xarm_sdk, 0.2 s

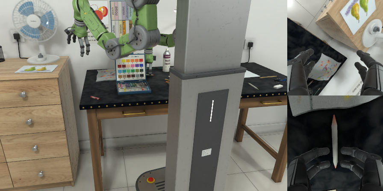R 600 -18 11, 1 3 -100, 93 -38 -1, 25, tips 18 -20 130, 18 21 130, -18 20 131, -18 -21 130. L 529 437 244, 43 13 -89, 78 46 44, 112, tips 18 64 147, 18 -64 147, -18 -64 147, -18 64 147. Base. Camera -850 525 506, 87 -31 -39, -33 -94 0
right.set_servo_cartesian([599.8, -18.2, 11.0, -179.7, -1.5, 67.7])
right.set_gripper_position(167)
right.move_thumb(18.4, -20.1, 130.3)
right.move_index(18.4, 20.7, 130.3)
right.move_middle(-18.4, 20.1, 130.7)
right.move_ring(-18.4, -20.6, 130.5)
left.set_servo_cartesian([529.3, 436.8, 244.0, 154.0, 5.6, 117.9])
left.set_gripper_position(754)
left.move_thumb(18.4, 63.9, 147.0)
left.move_index(18.4, -63.9, 147.1)
left.move_middle(-18.4, -64.1, 146.7)
left.move_ring(-18.4, 64.0, 146.9)
base.move(0.0, 0.0, 0.0)

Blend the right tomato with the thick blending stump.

right.set_servo_cartesian([599.3, -19.1, -0.5, -180.0, -0.2, 67.8])
right.move_thumb(18.4, -20.3, 130.3)
right.move_index(18.4, 20.8, 130.2)
right.move_middle(-18.4, 20.2, 130.6)
right.move_ring(-18.4, -20.8, 130.7)
left.set_servo_cartesian([528.6, 436.1, 244.8, 154.0, 5.5, 117.9])
left.set_gripper_position(752)
left.move_index(18.4, -63.8, 147.1)
left.move_middle(-18.4, -63.6, 146.7)
left.move_ring(-18.4, 64.2, 146.8)
